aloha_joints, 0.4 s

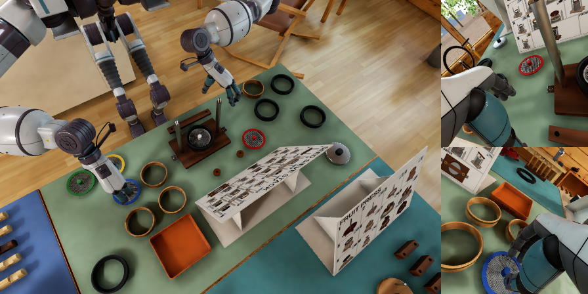R joints 106 61 -74 117 52 -70 54, 748 -250 56, 0 0 -100, 100 8 0, 31, tips 21 32 153, 34 83 154, 9 83 154. L joints 112 63 -80 141 50 -107 109, 574 249 84, -1 -1 -100, -79 -61 1, 115, tips 21 10 153, 33 -125 155, 9 -126 155. Torso joints 292. Base. Camera 1147 -133 937, -37 27 -89, 51 86 5
[1.950, 1.095, -1.397, 2.462, 0.870, -1.872, 1.900, 0.97, 0.021, 0.010, 0.153, 0.033, -0.125, 0.155, 0.009, -0.126, 0.155, 1.847, 1.067, -1.286, 2.034, 0.910, -1.221, 0.939, 0.26, 0.021, 0.032, 0.153, 0.034, 0.083, 0.154, 0.009, 0.083, 0.154, 0.292, 0.000, 0.000, 0.000]

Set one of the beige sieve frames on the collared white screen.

[1.912, 1.282, -1.382, 2.414, 0.866, -1.838, 1.933, 0.96, 0.021, 0.010, 0.153, 0.034, -0.128, 0.154, 0.009, -0.127, 0.155, 1.848, 1.067, -1.286, 2.034, 0.909, -1.223, 0.939, 0.26, 0.021, 0.032, 0.153, 0.034, 0.083, 0.154, 0.009, 0.084, 0.154, 0.292, 0.000, 0.000, 0.000]
